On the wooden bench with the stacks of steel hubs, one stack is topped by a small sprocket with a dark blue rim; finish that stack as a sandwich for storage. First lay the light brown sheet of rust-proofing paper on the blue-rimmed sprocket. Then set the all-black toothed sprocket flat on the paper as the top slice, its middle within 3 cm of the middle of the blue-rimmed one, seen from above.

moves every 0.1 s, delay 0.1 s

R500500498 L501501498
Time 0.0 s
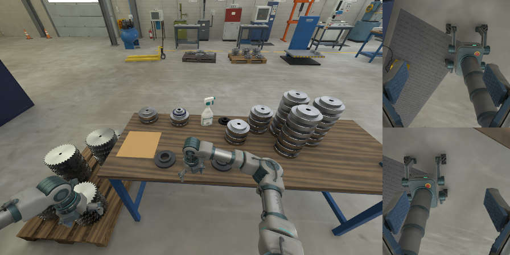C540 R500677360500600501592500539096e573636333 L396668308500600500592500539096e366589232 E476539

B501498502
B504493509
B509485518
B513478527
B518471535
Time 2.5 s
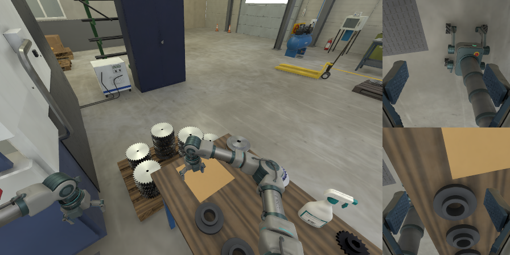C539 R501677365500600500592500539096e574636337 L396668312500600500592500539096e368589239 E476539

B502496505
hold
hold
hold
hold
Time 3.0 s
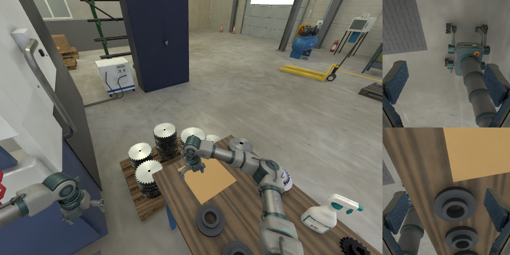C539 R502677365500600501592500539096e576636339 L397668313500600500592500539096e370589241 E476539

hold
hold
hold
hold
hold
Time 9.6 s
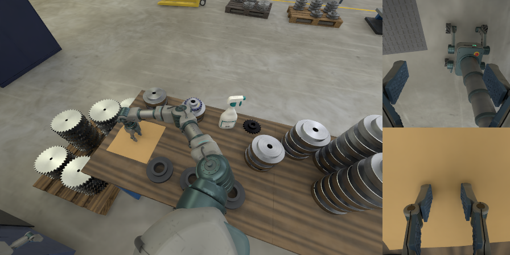C555 R413714379499600501541500591032e490645362 L366662234500600500547500588096e389583161 E437555

R501503499499500500492
R501503499
hold
R501502498500500500492
hold
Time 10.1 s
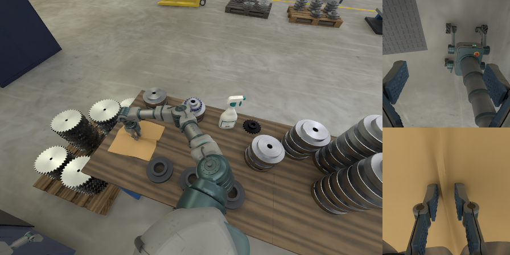C555 R413714380500600500541500591020e490645362 L366662234500600500547500588096e389583161 E437555

hold
hold
R502502499499500500493
hold
hold
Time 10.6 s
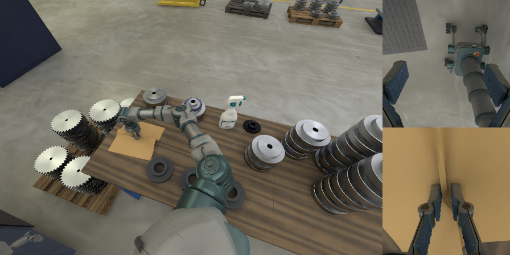C555 R413714379500600500541500591007e491645362 L366662234500600500547500588096e389583161 E437555

R501502499
R501502499500500500495
hold
hold
hold
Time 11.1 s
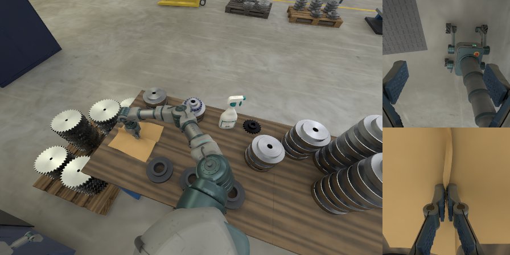C555 R413714379500600500541500591001e491645362 L366662234500600500547500588096e389583161 E437555

R501502498
hold
hold
hold
R501493499
R501481499
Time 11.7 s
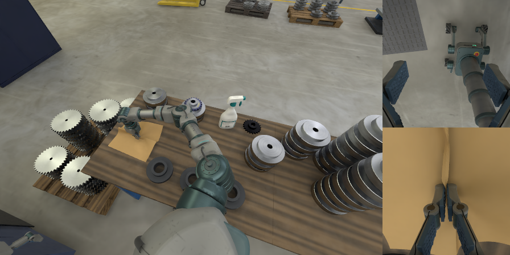C555 R414714379500600500541500591001e491644362 L366662234500600500547500588096e389583161 E437555

R500465500
R501453499501500500500
R501446499501500501500
R501444499501500501500
R501444500
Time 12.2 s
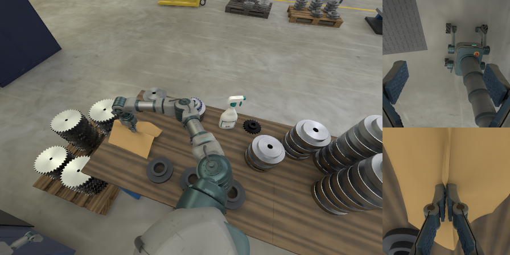C555 R414690379498600501541500591001e494635365 L366662234500600500547500588096e389583161 E437555

R503445501501500500500
R507445503501500501500
R512447506501500501500
R520453510501502501500
R525459512501505501500
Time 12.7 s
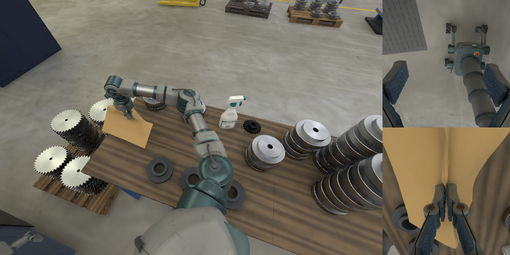C555 R419662382496600503542499591001e499624368 L366662234500600500547500588096e389583161 E437555

R529467514501511501500
R531475516500516500500
R535482518500518500500
R538487519500519500500
R543491521500519500500
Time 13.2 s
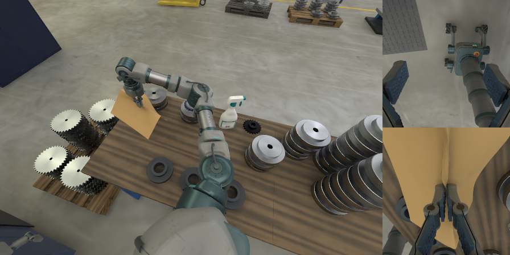C555 R437649392496600505566499575001e514620370 L366662234500600500547500588096e389583161 E437555

R546494523500518500500
R547497524500518500500
R548498524500518500500
R548498523500518500500
R548498523500519500500
